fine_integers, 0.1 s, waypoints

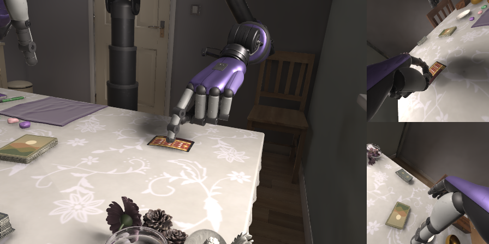R 747 79 962, 0 0 -100, 100 0 0, 168, tips 26 -18 216, 37 182 218, 7 183 219, -22 184 213, -49 181 180. L 472 506 768, 13 -3 -99, -96 26 -13, 0, tips 58 -136 166, 50 -192 212, 9 -71 112, -17 -66 103, -38 -66 96. Camera 1281 697 1079, -91 -27 -32, -31 95 7
74712,7946,96243,-22204,-22188,12,16800,2614,-1849,21619,3689,18234,21832,692,18310,21929,-2194,18380,21282,-4911,18072,18004,47159,50636,76828,-18599,24228,-1629,0,5755,-13629,16558,5021,-19222,21232,935,-7062,11187,-1717,-6575,10274,-3845,-6578,9560

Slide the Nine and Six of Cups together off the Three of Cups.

74730,8002,96270,-22210,-22197,3,16800,2613,-1849,21619,3689,18233,21832,691,18310,21930,-2195,18379,21282,-4911,18071,18005,47342,50135,76070,-18600,24226,-1625,0,5754,-13623,16553,5024,-19207,21237,933,-7020,11229,-1721,-6590,10298,-3816,-6580,9563
